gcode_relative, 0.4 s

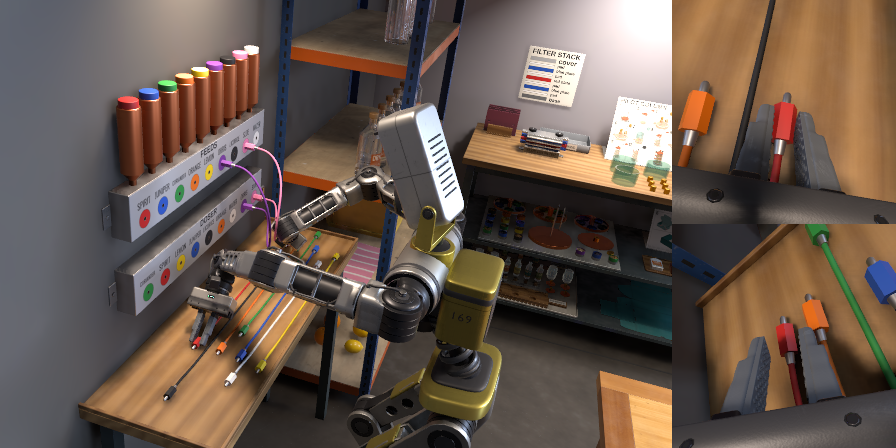R 542 -337 46, 25 -77 -58, -89 4 -44, 24. L 538 203 16, -5 76 -65, 100 7 1, 17. Base. Camera -162 1294 1038, 29 -84 -46, -92 -37 10

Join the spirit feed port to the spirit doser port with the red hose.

T1 G91 G1 X-1.9 Y1.8 Z0.2 A0.2 B-2.8 C0.1 S24.4
T2 G91 G1 X0.0 Y0.0 Z0.0 A0.0 B0.0 C0.0 S0.3
